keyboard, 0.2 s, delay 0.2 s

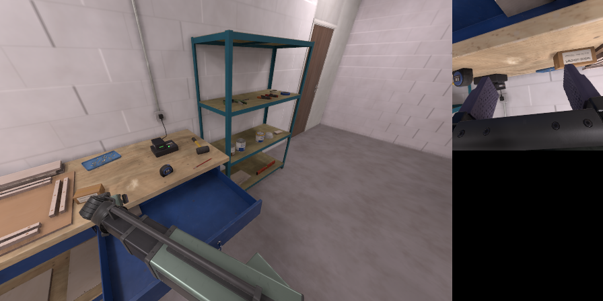R -511 556 455, -37 67 64, -87 0 -50, 94. Base. Camera 1543, 0 52 85, 100 0 0

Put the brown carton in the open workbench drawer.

> a32 w12 q8
